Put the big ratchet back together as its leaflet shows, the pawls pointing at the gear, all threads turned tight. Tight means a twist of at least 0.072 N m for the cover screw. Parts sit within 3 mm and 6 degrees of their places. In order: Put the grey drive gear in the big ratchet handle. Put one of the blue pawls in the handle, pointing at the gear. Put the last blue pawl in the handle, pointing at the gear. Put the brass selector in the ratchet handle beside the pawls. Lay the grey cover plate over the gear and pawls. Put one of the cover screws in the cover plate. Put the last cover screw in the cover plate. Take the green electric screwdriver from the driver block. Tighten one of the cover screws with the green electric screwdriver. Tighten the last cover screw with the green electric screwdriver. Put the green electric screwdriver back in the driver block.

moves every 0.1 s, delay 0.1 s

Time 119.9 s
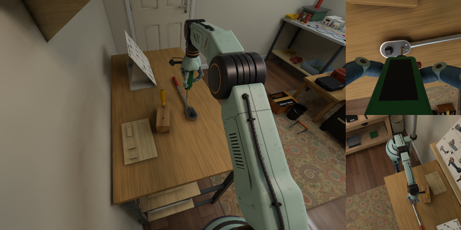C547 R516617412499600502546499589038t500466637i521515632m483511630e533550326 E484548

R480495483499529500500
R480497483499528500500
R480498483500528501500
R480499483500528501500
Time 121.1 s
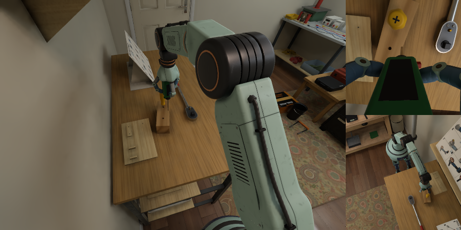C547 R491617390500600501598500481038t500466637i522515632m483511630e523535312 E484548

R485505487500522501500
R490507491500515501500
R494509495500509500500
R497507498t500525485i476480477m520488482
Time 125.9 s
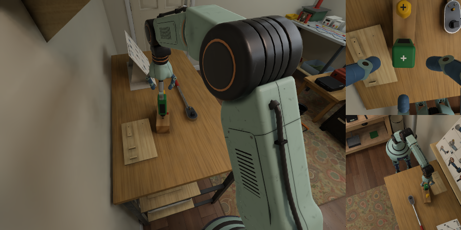C547 R485605382496599509590508457069t500457645i537522645m463521645e524527302 E484548

R507486486514489504500
R508490482514488504500
R509493480514489503500
R510494479515489502500
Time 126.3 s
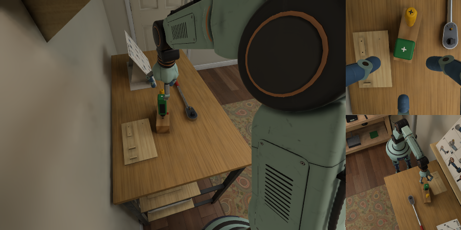C547 R488599375486594531595521479069t500457645i537522645m463521645e533514282 E484548

R510495478515489502500
R510495478514490501500
R509496480513492500500
R507497484511493500500
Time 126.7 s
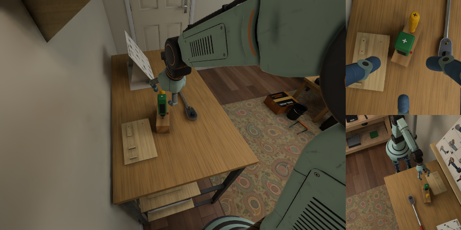C547 R492597368479586546597526496069t500457645i537522645m463521645e539509270 E484548

R505498488508494500500
R503498493505497500500
hold
R500500500
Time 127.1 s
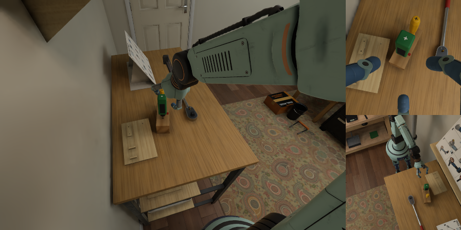C547 R494596364475581554596526506069t500457645i537522645m463521645e544507261 E484548

hold
hold
hold
hold
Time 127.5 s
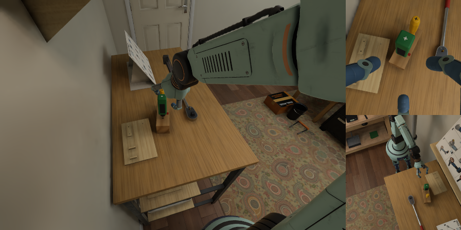C547 R494596364475581554596526505069t500457645i537522645m463521645e544507261 E484548

hold
hold
hold
hold
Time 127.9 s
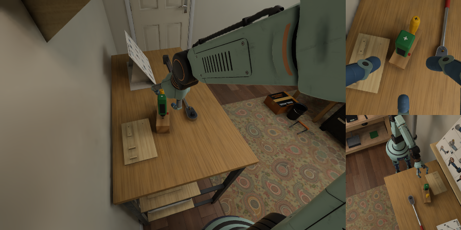C547 R494596364475581554596526505069t500457645i537522645m463521645e544507261 E484548

hold
hold
hold
hold
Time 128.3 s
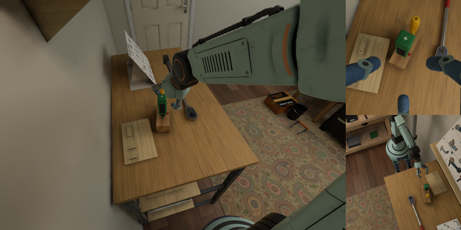C547 R494596364475581554596526505069t500457645i537522645m463521645e544507261 E484548

done
